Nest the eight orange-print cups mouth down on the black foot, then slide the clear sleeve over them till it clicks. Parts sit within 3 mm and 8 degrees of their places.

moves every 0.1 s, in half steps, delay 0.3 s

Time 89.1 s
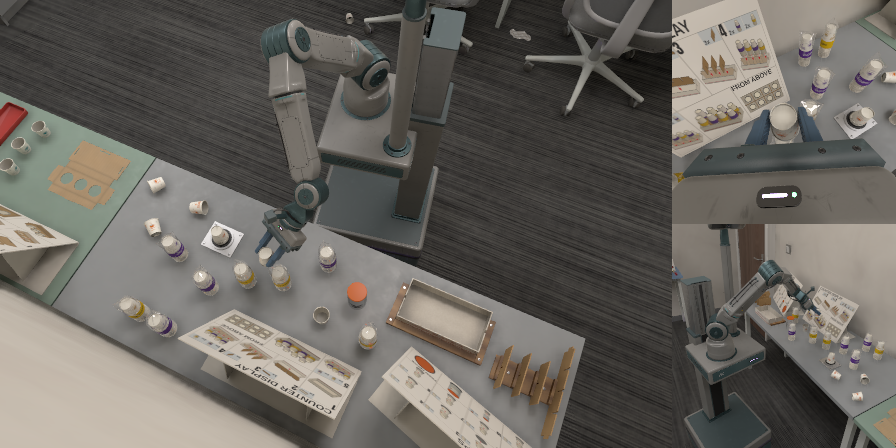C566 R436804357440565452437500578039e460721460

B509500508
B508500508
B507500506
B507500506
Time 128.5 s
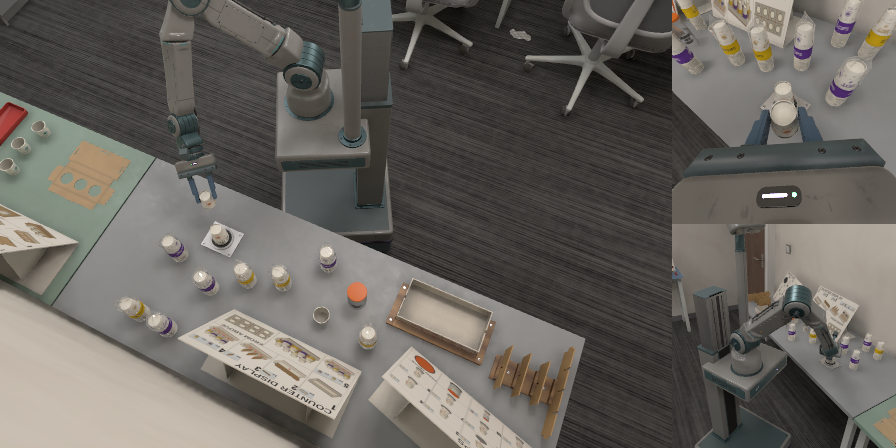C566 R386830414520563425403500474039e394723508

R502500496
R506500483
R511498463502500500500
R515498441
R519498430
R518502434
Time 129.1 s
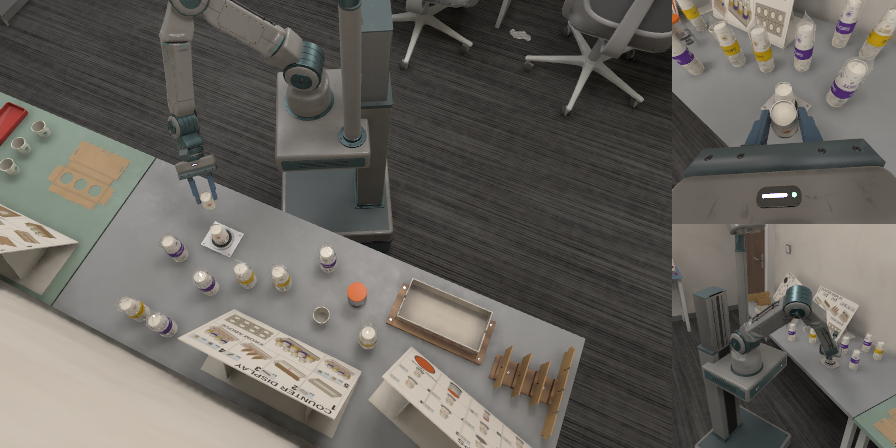C566 R387830413520563425403500474039e394723507

R517510446
R510520465
R504528480
R501534492500500500500
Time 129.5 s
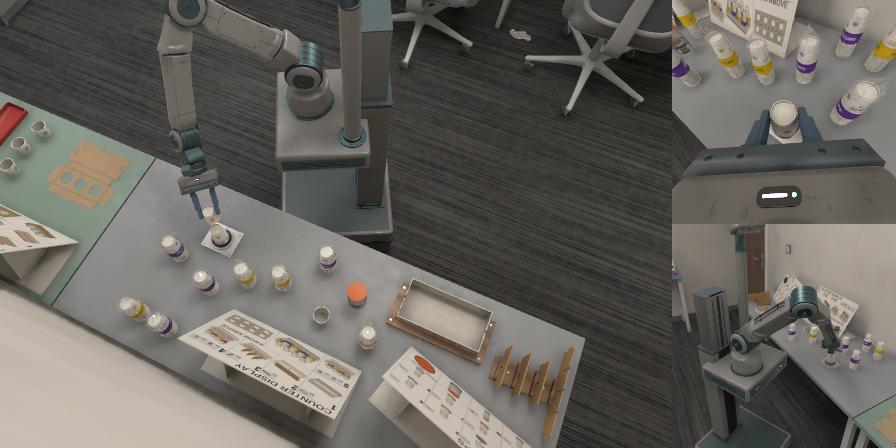C566 R391830398520564426403500474039e391727497

R500538498
R500538502
R500536502
R500532500
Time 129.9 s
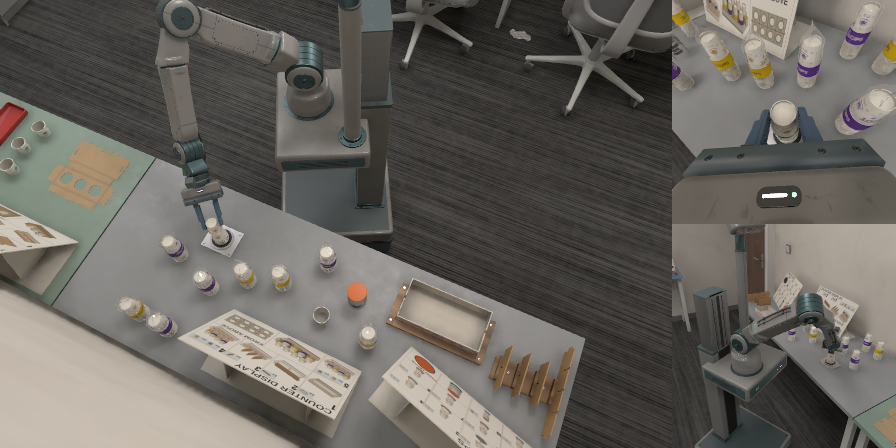C566 R392836394520564426404500474039e385735497

R500524500500500500528
R500514500
R500506500
hold
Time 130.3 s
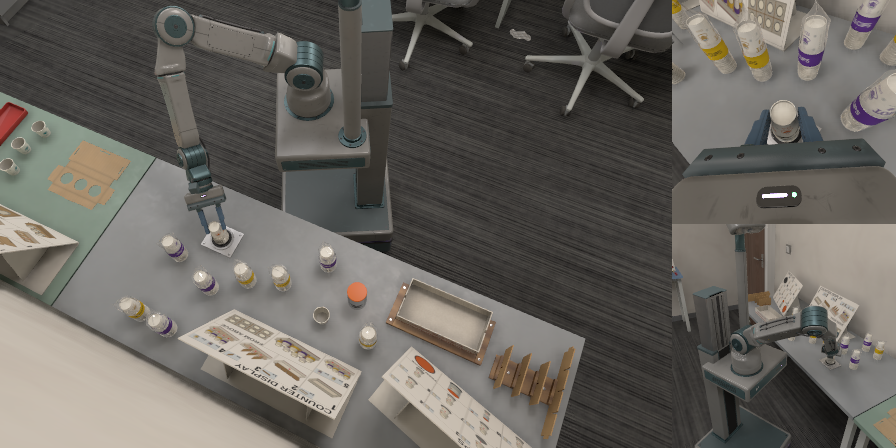C566 R392843394520564426404500474040e380742499

hold
hold
R500480500
R502456500
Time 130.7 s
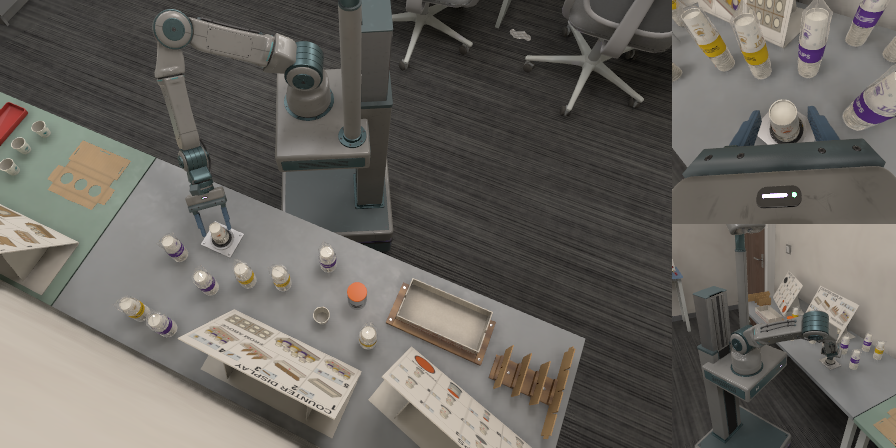C566 R392845394520564426404500474067e378744499

R509434493
R516422484
R531418464500502500500
R549420444
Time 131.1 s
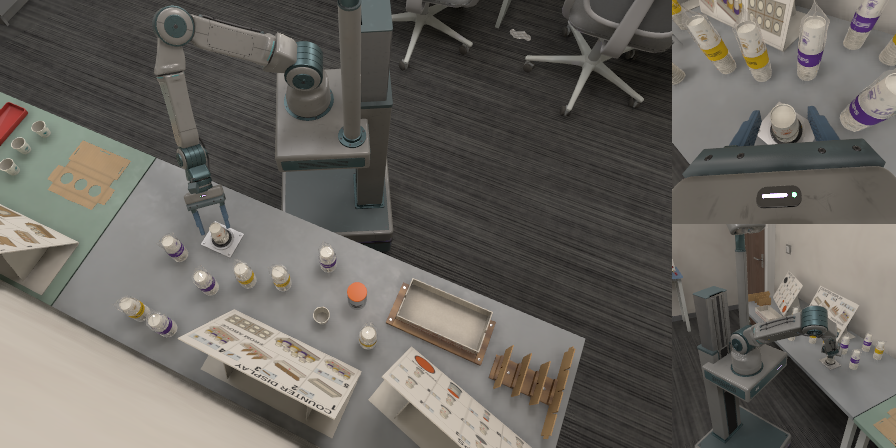C566 R392840394520564426403500474067e382739498

R565428429500504500500
R574436425502504500500
R586456426504502500500
R592476427504502500500e501510456
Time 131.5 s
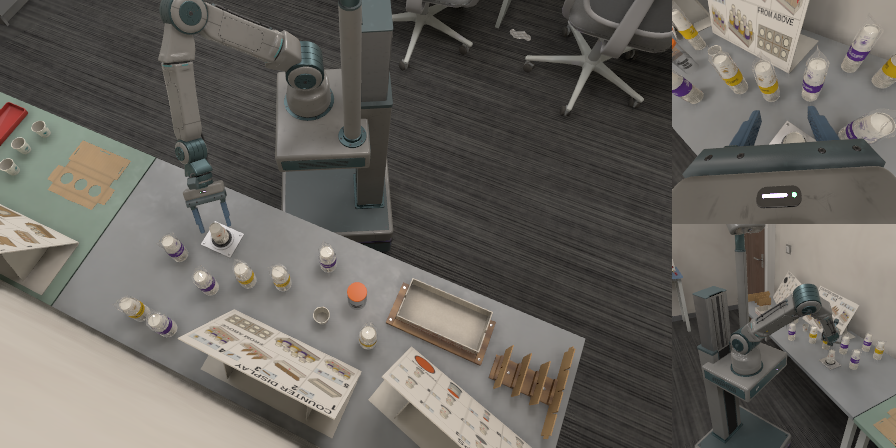C566 R400822385519564425403500475067e397722490

R589492432506502501500e454552468
R584498438508502501500e455560458
R589498434508504503500e490542434
R602502428508504503500e523524412
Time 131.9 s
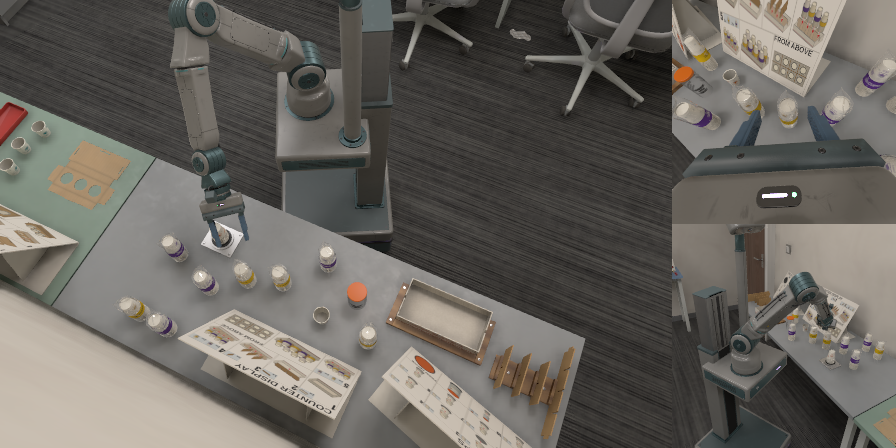C566 R416814371518565426403500477067e402720482

R606516428510504503500e547516399
R603532434512504503500e553522396
R600550442512504503500e551536398
R595564449514502502500
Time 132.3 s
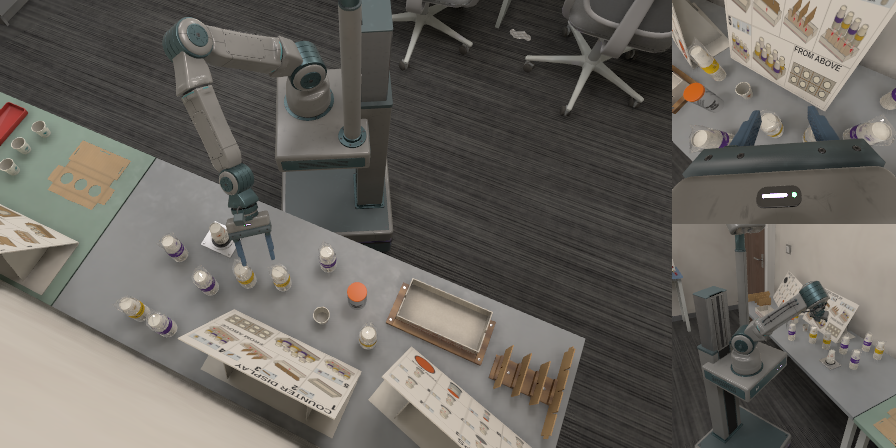C566 R435814357515570430402500479067e399729469

R584576460514502502500
R572578469514504504500
R557570477512504503500
R544558483510502503500
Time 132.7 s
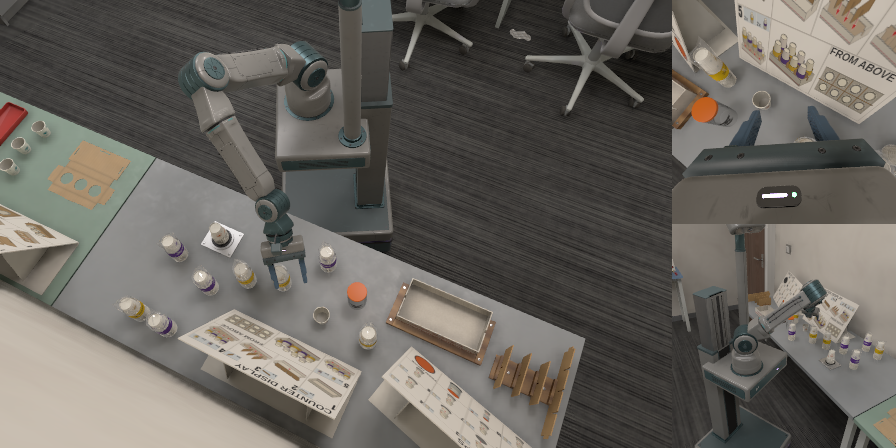C566 R456824344512576436402501481067e409736447

R530540490
R521524495504500500500
R508512499
R502504498
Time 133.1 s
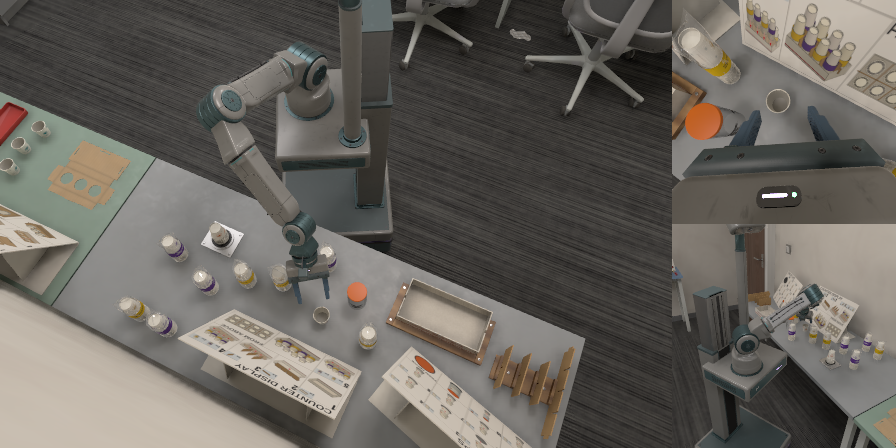C566 R469839338509582443401500484067e418747433

hold
hold
R501514488
R503530474
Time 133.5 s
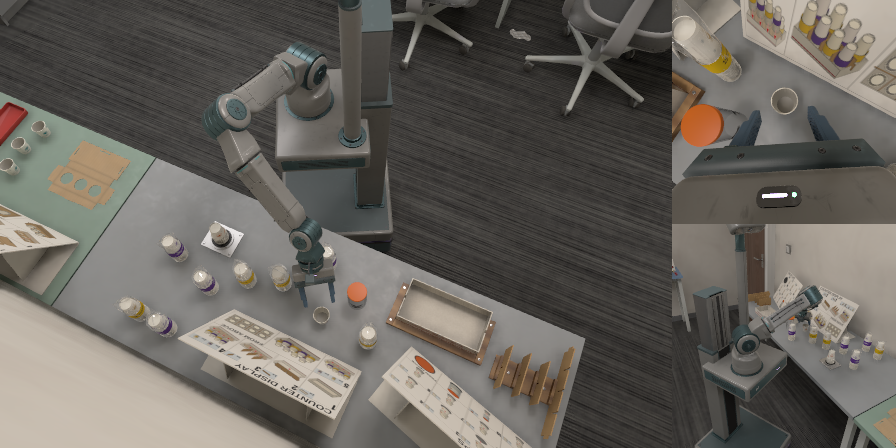C566 R471843337509583445401500484067e420749430

R504542466
R504540466500500500496
R503534474
R502526482500500500482
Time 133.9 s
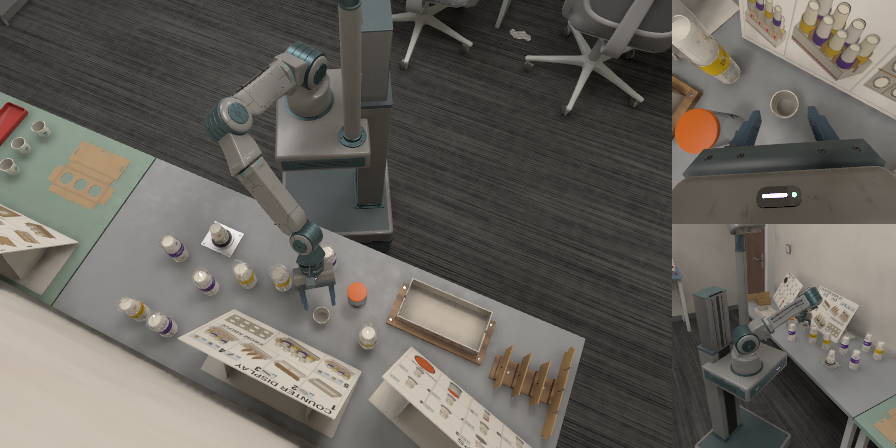C566 R472847333509583445401500484067e422755426

R503512492
R500506500
hold
hold
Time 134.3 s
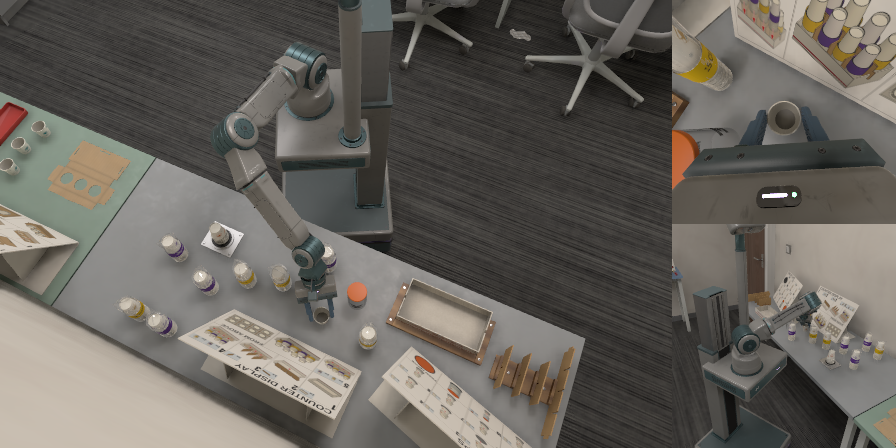C566 R472853329509583445401500484047e424760423

hold
R500480502
R500456504498500502500
R496430514495496509500
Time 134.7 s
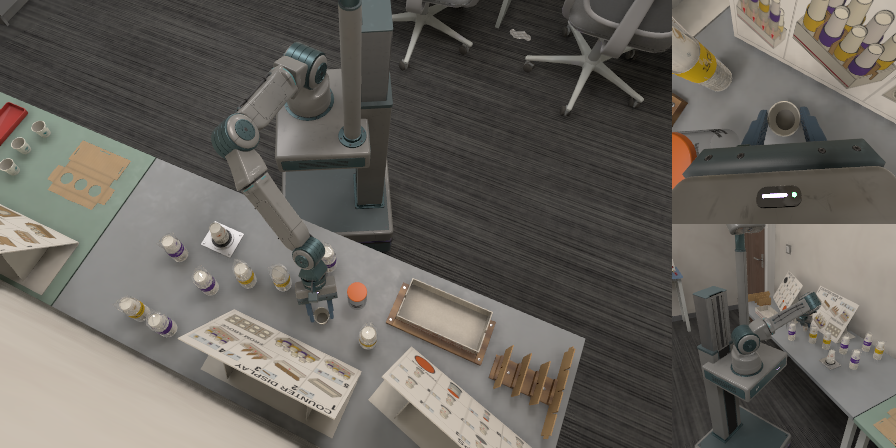C566 R472853329509583445401500483046e424760423

R492418529494492517500
R486406549490486531500e506408545
R480400566487482543500e515394558
R478398576486480549500
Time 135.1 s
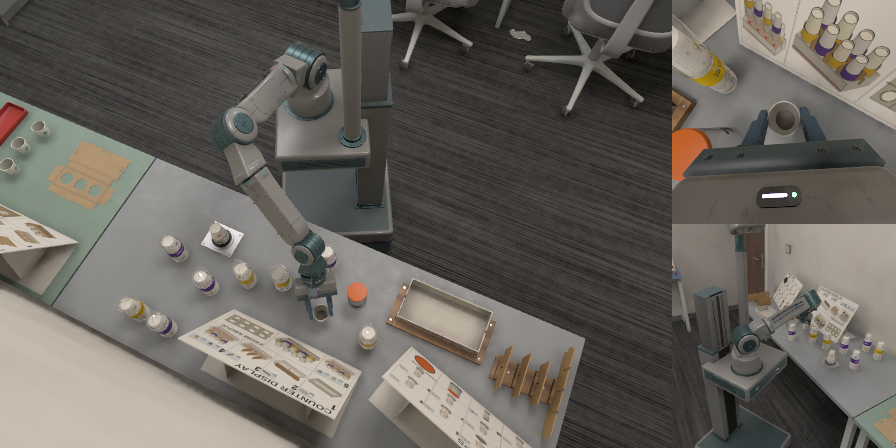C566 R472845330508582444402497483046e424754426

R480396578488480551500
R478396576490482551500
R476396576491484553500
R476396578493484554500
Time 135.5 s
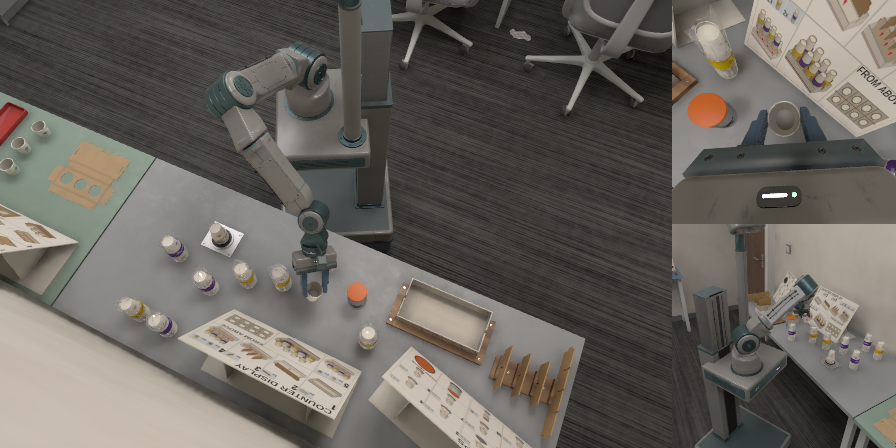C566 R469825342493577437409469473046e427733438

R474398579497484554500
R460410582503486557500
R443428584509488558500
R425456583517490557500
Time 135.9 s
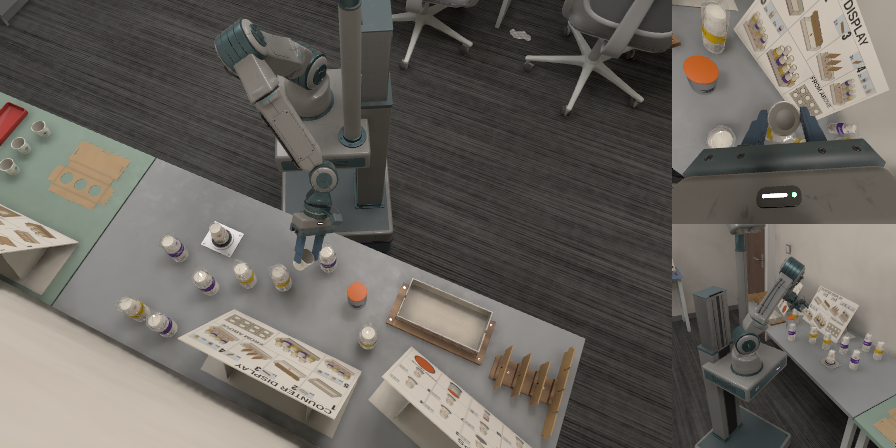C566 R464800360472565429435433465046e440708462

R411480582526492554500
R412510572532494548500
R424536563537496545500
R445566552542494537500
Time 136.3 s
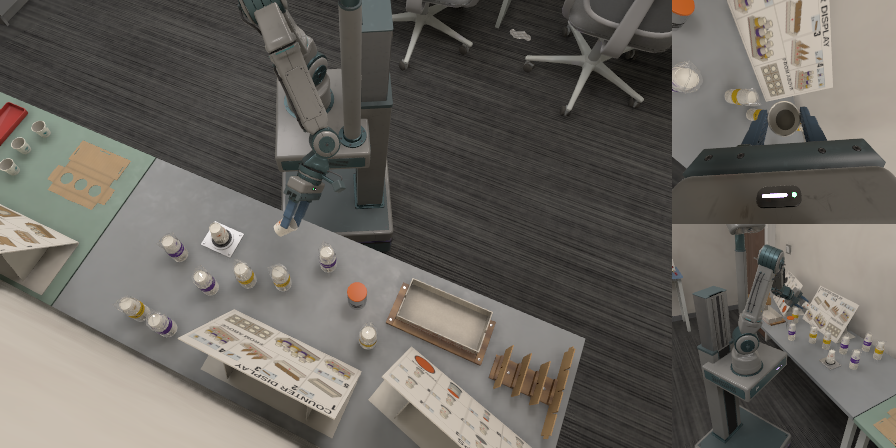C566 R451787378454555431469417454046e452698482

R465588542545492530500
R479610536549492526500
R488624531552492523500e438564381
R492630529554490521500e447578377
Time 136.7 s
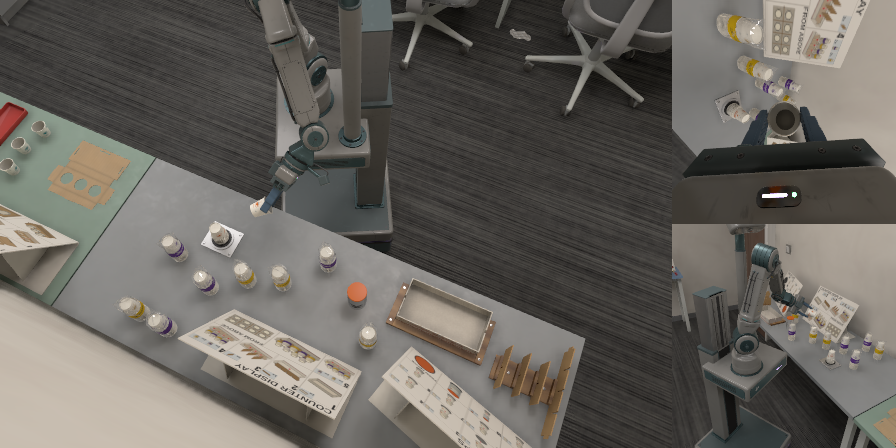C566 R437797390440557444496427431046e448700476

R492626529554488519500e462584382
R494620530550488516500e477586394
R495612528547490514500e485586407
R495594524539492511500e491576426
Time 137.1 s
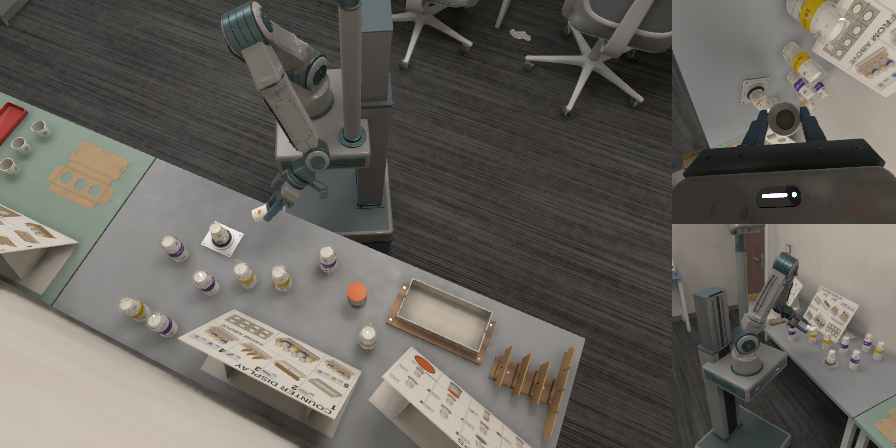C566 R434819396434564460509454412046e439711458

R496572520533494508500
R498550514524496505500
R499532508514498502500
R500516504
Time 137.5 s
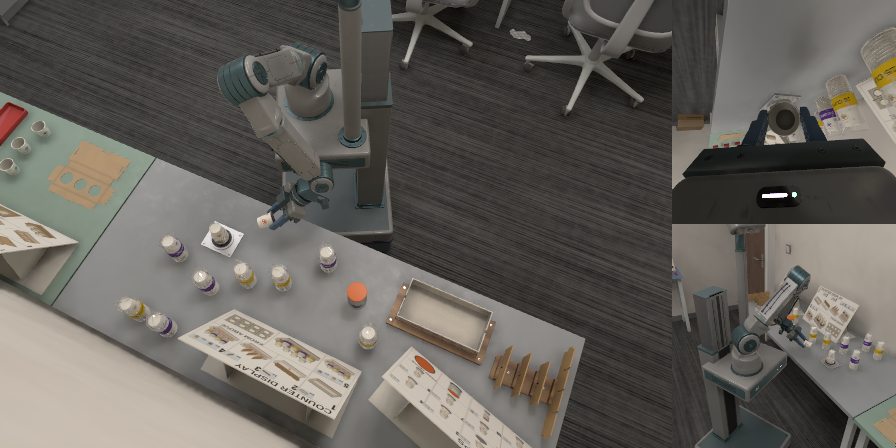C566 R433845402429567479520490403046e435731435

hold
R500500500500500500500
R500498500
hold
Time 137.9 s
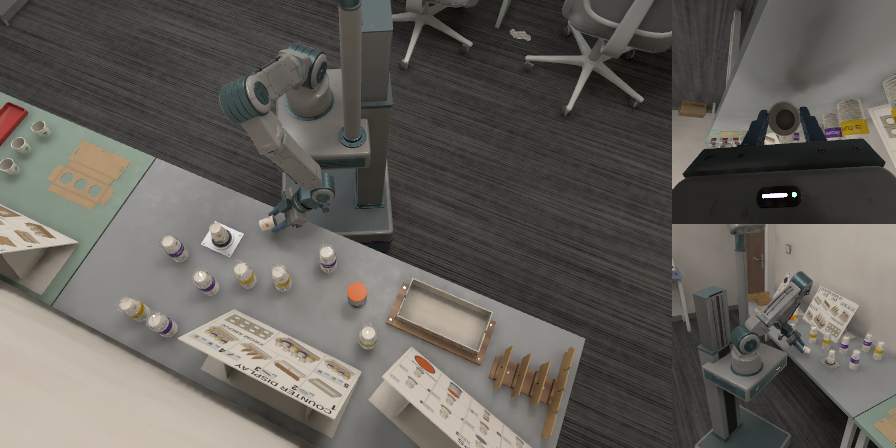C566 R433851404428568484522500402046e435735432

hold
hold
R500516500
R500532500
R500534500
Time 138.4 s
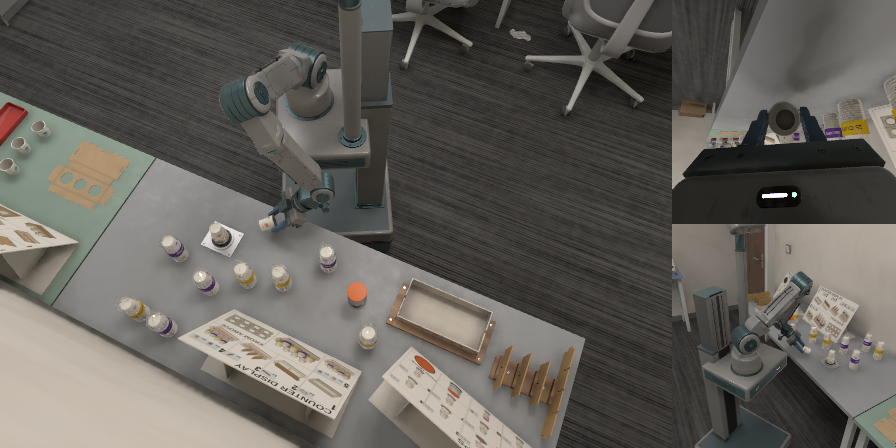C566 R433850404428568484522500402046e435735432

R500526500500500500522
R500514502
hold
hold
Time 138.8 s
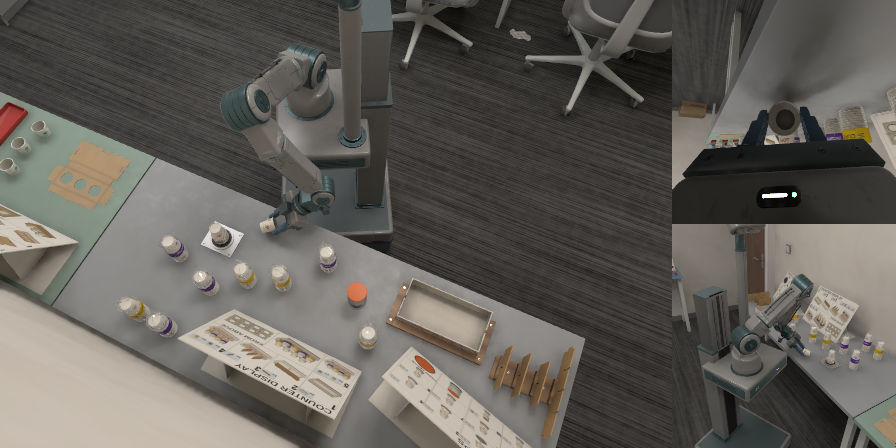C566 R433855403428568484522500402046e435739429

hold
hold
R514488504500500498500
R526476505500500496500
R524474505503500488500
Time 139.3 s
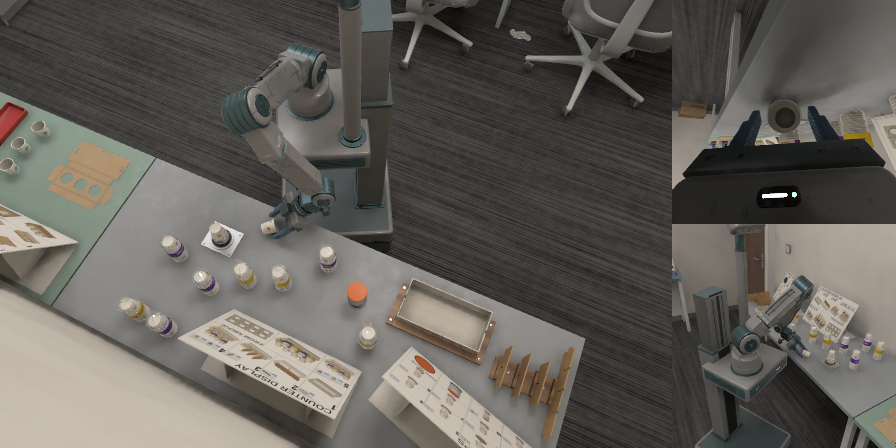C566 R433857404428568484522500402068e435741428

R512484501505500476500
R496494498509500461500
R486500496512500449500e411466572
R480502496513500441500
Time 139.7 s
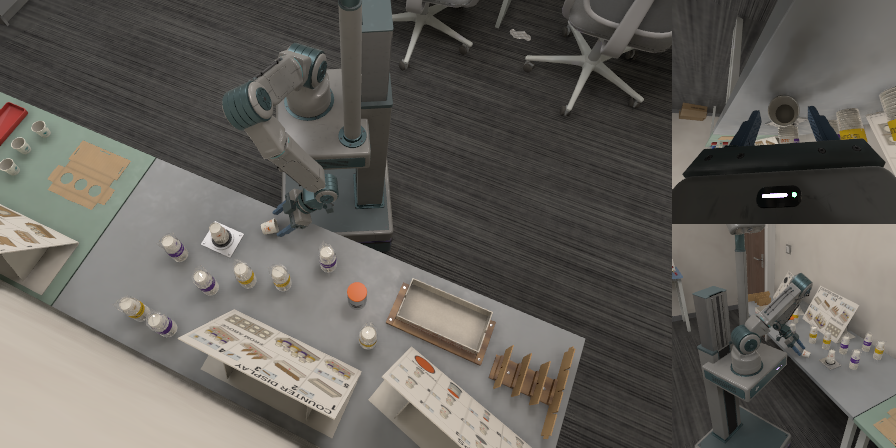C566 R437854404431571485522500402068e435737431

R481504494514500437500
R483502494514500435500
R481498494514500437500
R479496493514500437500e376572575
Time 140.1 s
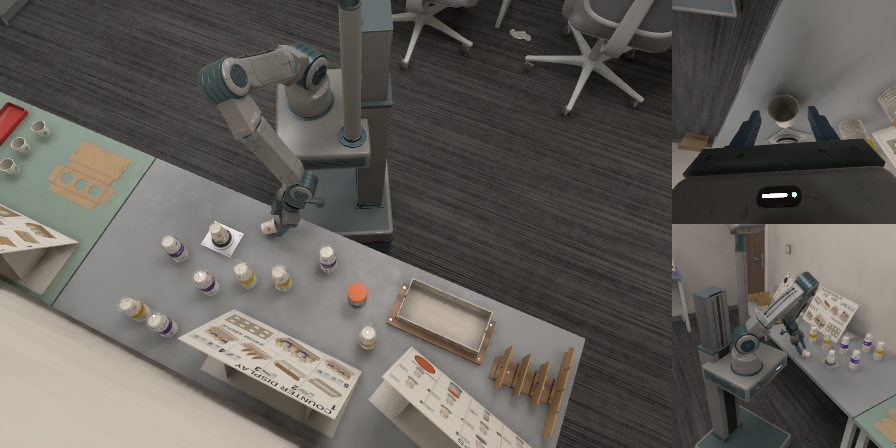C566 R434853404463593492522500402068e414730448

R481494494514500437500
R480494496514502437500
R484492496511500441500
R486492498510500451500
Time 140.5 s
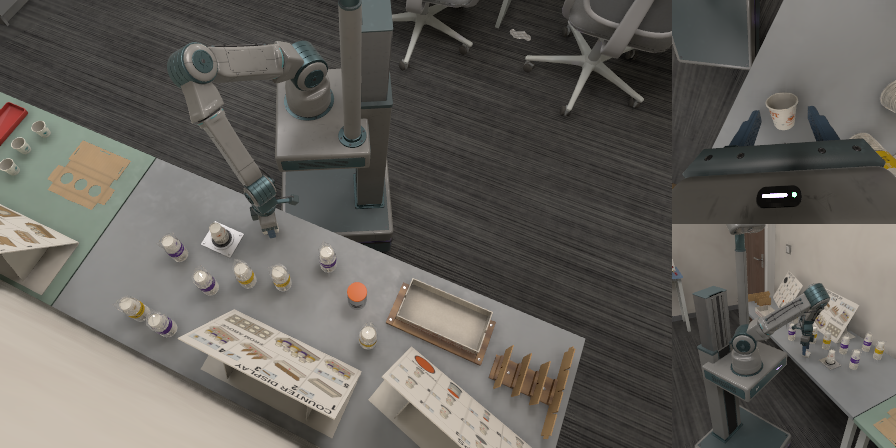C566 R431853403501600501522501402068e397737460

R488494499509500461500
R492496499507500473500
R494498499504500482500
hold
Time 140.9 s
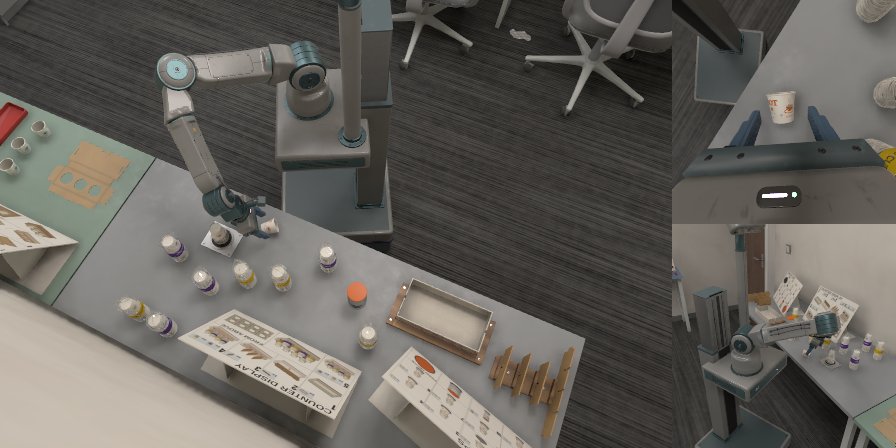C566 R427851402541591509522500402068e379758471

hold
R500500500500500500500
hold
R502502502
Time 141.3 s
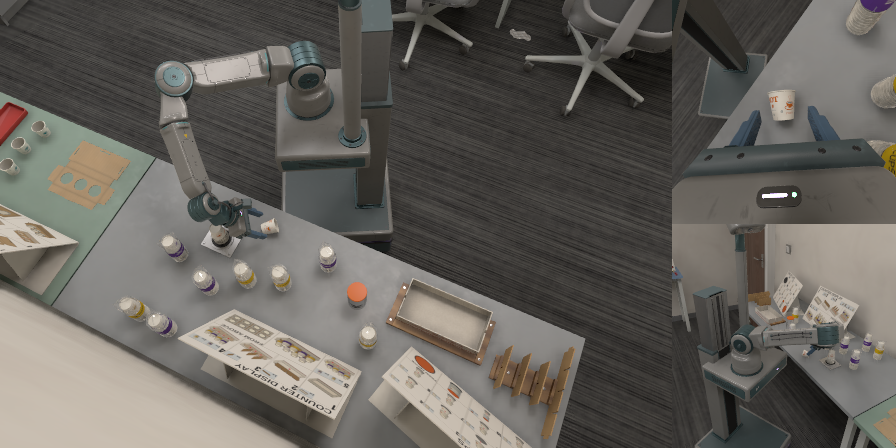C566 R425851402553584512522500402068e375767473

R507512505
R513524508
R517532506500498500500
R519532506500498500489
R517524506
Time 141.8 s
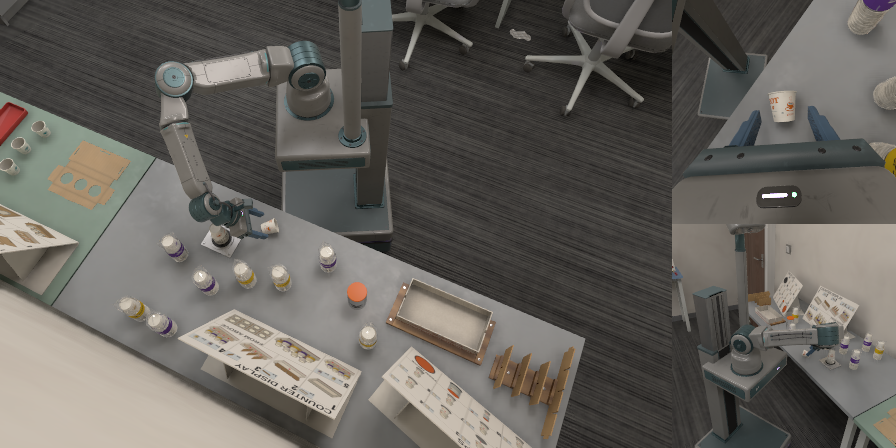C566 R427853402553584512522500402068e375767473

R511516505500500500476
hold
R500504500
hold
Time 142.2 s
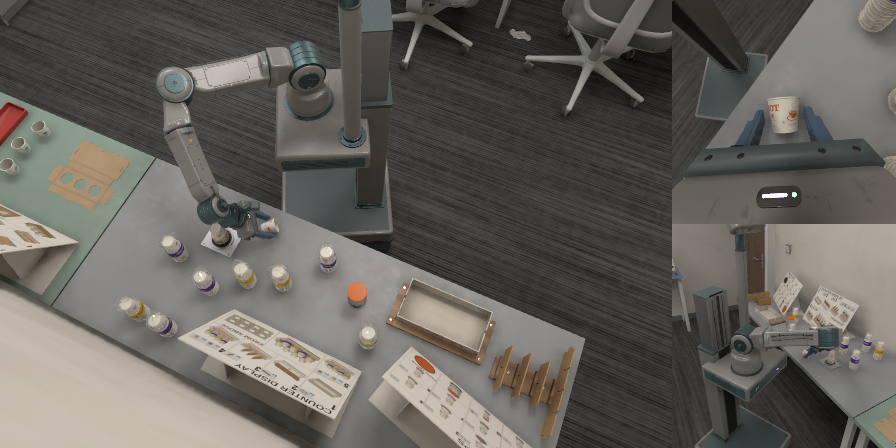C566 R430858404553584512523500403043e375770471

R498502500500500500490
hold
R500500500500500500504
hold
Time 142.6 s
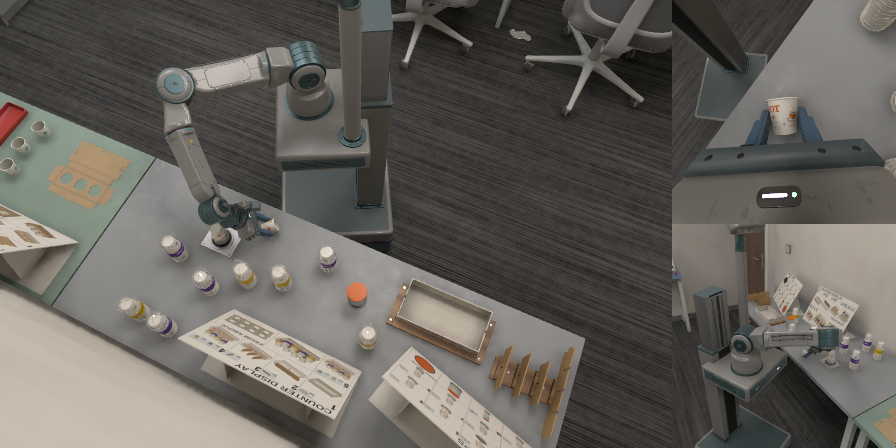C566 R430859404553584512523500403036e375771471

hold
R500500500
hold
hold
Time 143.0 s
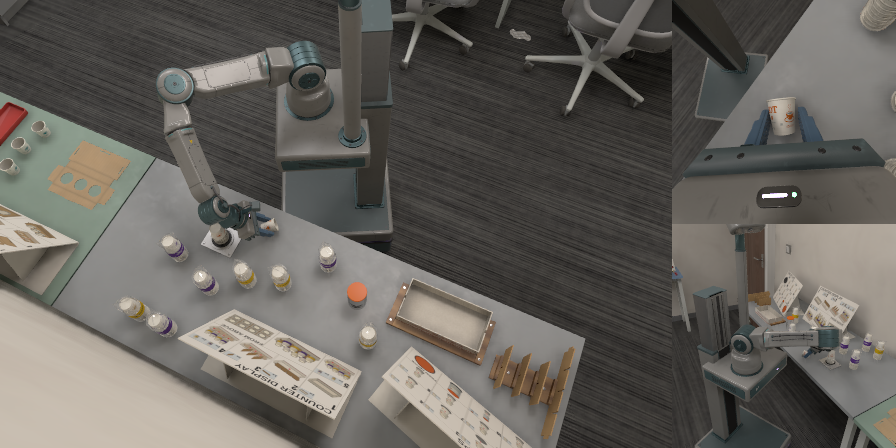C566 R430859404553584512523500403040e375771471

hold
R500498500500500500497
R500496500
R500498500
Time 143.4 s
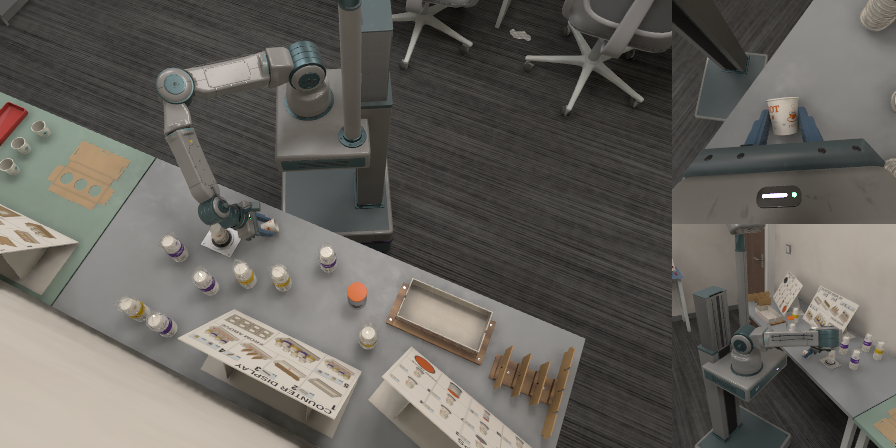C566 R430859404553584512523500403040e375771471

R500502500
hold
hold
hold
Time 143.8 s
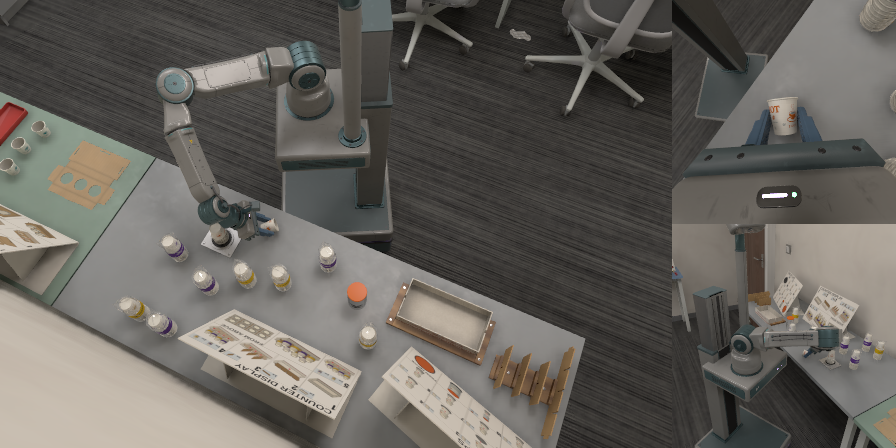C566 R430859404553584513523500403038e375771471

R500482500
R500462500500500502500
R496450500499500510500
R490450499498500518500
R482462498494502533500e533410496
